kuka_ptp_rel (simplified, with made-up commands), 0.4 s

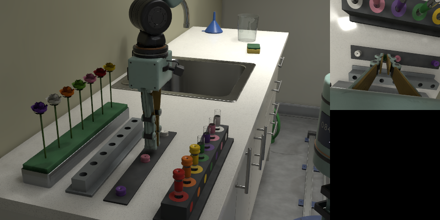R joints -4 42 99 1 39 44, 831 60 43, 0 1 -100, 64 77 0, 12. Torso joints 148. Base. Camera 1194 1057 562, -35 -86 -38, -93 37 0

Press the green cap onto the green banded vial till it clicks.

PTP_REL {A1 -4.50, A2 -4.58, A3 1.05, A4 -0.42, A5 3.56, A6 5.33}
GRIP(6.8)
